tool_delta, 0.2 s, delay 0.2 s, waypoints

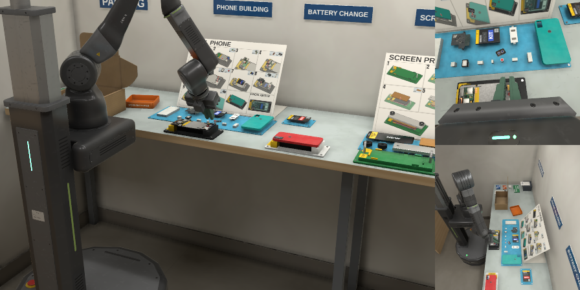R -30 588 1819, 25 81 54, 91 1 -42, 8. Camera 646, 0 36 93, 100 0 0

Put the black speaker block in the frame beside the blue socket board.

R544412520499499500521
